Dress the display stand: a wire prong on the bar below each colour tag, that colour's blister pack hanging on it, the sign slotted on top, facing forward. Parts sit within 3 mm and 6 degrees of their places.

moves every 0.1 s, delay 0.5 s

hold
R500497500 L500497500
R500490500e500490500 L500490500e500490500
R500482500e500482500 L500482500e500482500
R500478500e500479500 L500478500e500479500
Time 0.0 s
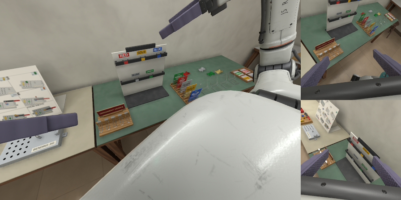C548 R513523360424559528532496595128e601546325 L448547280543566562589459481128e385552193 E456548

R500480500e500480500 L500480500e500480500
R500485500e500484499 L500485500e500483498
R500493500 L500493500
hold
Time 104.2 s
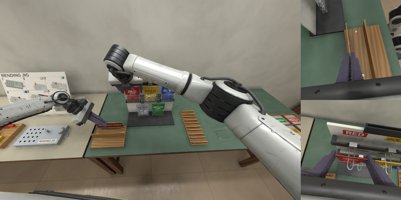C544 R474586358497586551600500505087e544542296 L431634334552586503506500400003e371549267 E507545

R500496492 L500491500500500500506
R501491483 L501481500
R504486476 L502471500
R508485474 L505464501
R519489475 L512458503
R531496479 L518455503
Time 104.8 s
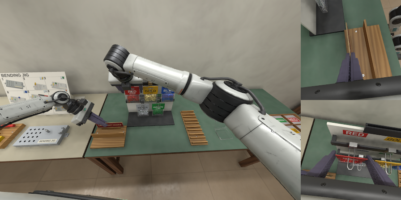C544 R474586358497586551600500505087e544542296 L431634334552586503506500400002e371549267 E507545

R542502483 L523454504
R549505486e548504498 L524454504
R552506487e555500494 L525454504
R553507487e553502490 L525454505
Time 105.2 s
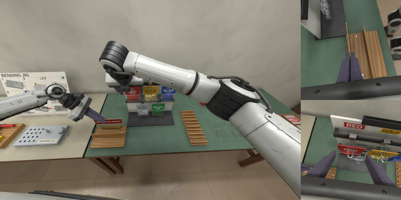C544 R475581349497586552600500506087e548541297 L432622334551586503506500400002e370545265 E507545

R553507487 L525454505
R552507487 L526454506
R552507487 L527456508
R552507487 L529458510
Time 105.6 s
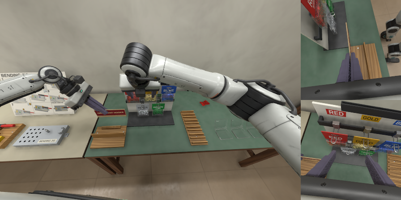C544 R489580342497585552600500506087e566543297 L440605336551586503506500400002e370542268 E507545

R552506488 L531460514e524484527
R551506487 L532462518e527481528
R549506488 L533466521
R544506489 L535469523
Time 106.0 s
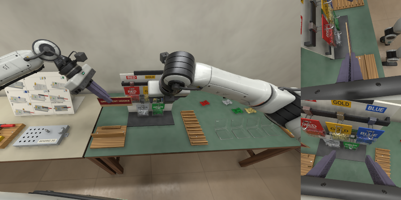C544 R515582336497585552600500506087e589545291 L452582338551586503506500400002e375538276 E507545

R533503492 L535470525
R522503494 L534472526
R510501498 L531480527
R503500500 L527489527
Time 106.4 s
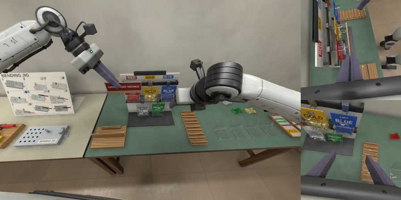C544 R537585331497586552600500506087e610547278 L465565345552586503506500400002e385532288 E507545

L522498527
L518504526
L514506522
L509505517
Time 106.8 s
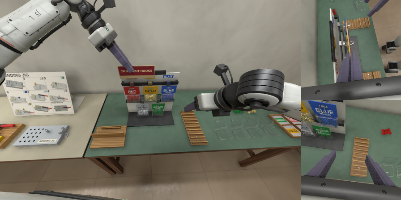C544 R552587327497586551600500506087e622547264 L480551355552586502506499400002e402524300 E507545

L504503509
hold
L500500500
hold
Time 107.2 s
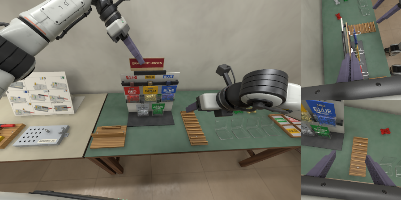C544 R553587327497586551600500506087e622547264 L490549367552586502506499400002e419520306 E507545

L500501500
L500503500
L500505501
L500506501
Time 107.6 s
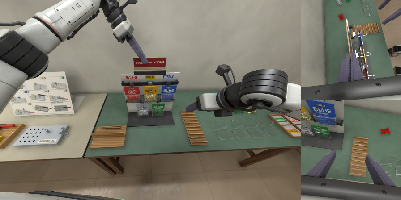C544 R553587327497586551600500505087e622547264 L493551371552586503506500400002e424520307 E507545

L500506500
L500506500
L500507500
L500507500
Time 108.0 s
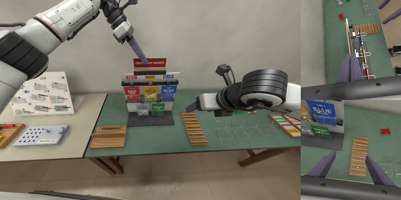C544 R553587327497586551600500505087e622547264 L493551371552586503506500400002e424520308 E507545

L500506500
L500503500
L500501500
hold
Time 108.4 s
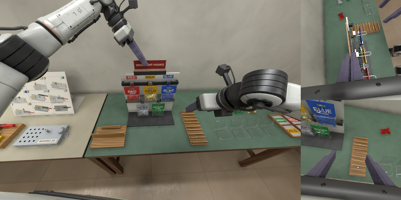C544 R553587327497586551600500505087e622547264 L493554371552586503506500400002e423521308 E507545

hold
L500500500500500500520
hold
hold
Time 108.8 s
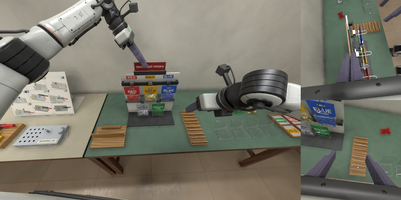C544 R553587327497586551600500505087e622547264 L493556371552586503506500400002e423523308 E507545

hold
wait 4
L498493500500500500538
L495486499
L491479495
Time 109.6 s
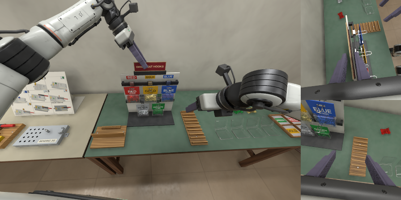C544 R553587327497586551600500505087e622547264 L493556371552586503506500400022e422523308 E507545

L487478490
L481484481
L475492472
L471498466
L471500464
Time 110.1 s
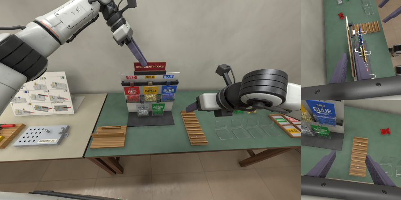C544 R553587327497586551600500505087e622547264 L492553371552586503506500400022e423521307 E507545

L473500466
L476500470
L482501477
L489501486
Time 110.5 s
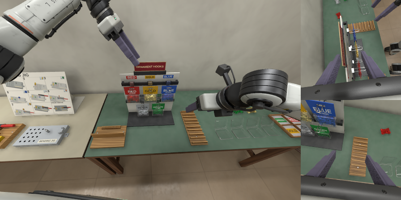C544 R553587327497586551600500506087e622547264 L483546361552586504506501400060e412520304 E507545

L495500493
hold
hold
hold
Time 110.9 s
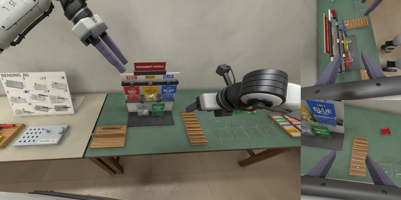C544 R553587327497586551600500506087e622547264 L472546348552585504506501400060e395524296 E507545

hold
hold
hold
hold
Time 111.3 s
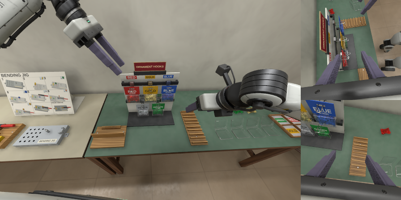C544 R553587327497586551600500505087e622547264 L470546345552586503506500400060e391524293 E507545

hold
hold
hold
hold
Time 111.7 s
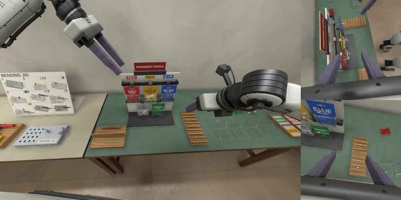C544 R553587327497586551600500505087e622547264 L470546345552586503506500400060e391524293 E507545

hold
hold
hold
hold
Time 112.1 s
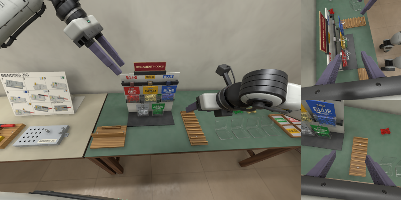C544 R553587327497586551600500505087e622547264 L470546345552586503506500400060e391524293 E507545

done
